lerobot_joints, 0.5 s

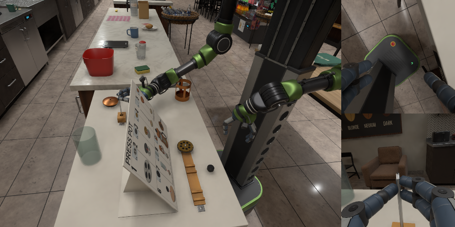R joints 11 -2 64 115 -45 -33, 616 -254 135, 98 -20 -9, -20 -98 0, 1, tips 0 -8 145, 12 10 146, -12 9 147. L joints -19 -40 117 27 -44 135, 229 135 71, -1 1 -100, 65 -76 -1, 76, tips 0 47 145, 12 -46 147, -12 -46 146. Torso joints 831. Base. Camera 791 506 642, -40 -68 -62, -88 48 5
{"right_j1.pos": 11.0, "right_j2.pos": -2.2, "right_j3.pos": 64.5, "right_j4.pos": 115.0, "right_j5.pos": -44.6, "right_j6.pos": -33.3, "right_grip.pos": 1, "right_thumb_x.pos": 0.0, "right_thumb_y.pos": -8.3, "right_thumb_z.pos": 145.0, "right_index_x.pos": 11.5, "right_index_y.pos": 10.0, "right_index_z.pos": 146.4, "right_middle_x.pos": -11.5, "right_middle_y.pos": 9.2, "right_middle_z.pos": 146.6, "left_j1.pos": -18.7, "left_j2.pos": -40.4, "left_j3.pos": 116.7, "left_j4.pos": 27.4, "left_j5.pos": -44.5, "left_j6.pos": 135.1, "left_grip.pos": 61, "left_thumb_x.pos": 0.0, "left_thumb_y.pos": 47.2, "left_thumb_z.pos": 145.4, "left_index_x.pos": 11.5, "left_index_y.pos": -46.5, "left_index_z.pos": 146.7, "left_middle_x.pos": -11.5, "left_middle_y.pos": -45.9, "left_middle_z.pos": 146.3, "t1.pos": 831.2, "forward.pos": 0.0, "left.pos": 0.0, "turn_left.pos": 0.0}

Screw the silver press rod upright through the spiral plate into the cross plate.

{"right_j1.pos": 11.0, "right_j2.pos": -8.8, "right_j3.pos": 82.6, "right_j4.pos": 102.9, "right_j5.pos": -41.9, "right_j6.pos": -16.8, "right_grip.pos": 0, "right_thumb_x.pos": 0.0, "right_thumb_y.pos": 0.5, "right_thumb_z.pos": 141.0, "right_index_x.pos": 11.5, "right_index_y.pos": 2.5, "right_index_z.pos": 143.6, "right_middle_x.pos": -11.5, "right_middle_y.pos": 0.7, "right_middle_z.pos": 143.3, "left_j1.pos": -18.7, "left_j2.pos": -40.4, "left_j3.pos": 116.7, "left_j4.pos": 27.4, "left_j5.pos": -44.5, "left_j6.pos": 135.1, "left_grip.pos": 61, "left_thumb_x.pos": 0.0, "left_thumb_y.pos": 47.5, "left_thumb_z.pos": 145.4, "left_index_x.pos": 11.5, "left_index_y.pos": -46.5, "left_index_z.pos": 146.6, "left_middle_x.pos": -11.5, "left_middle_y.pos": -45.6, "left_middle_z.pos": 146.8, "t1.pos": 831.2, "forward.pos": 0.1, "left.pos": 0.0, "turn_left.pos": 0.0}
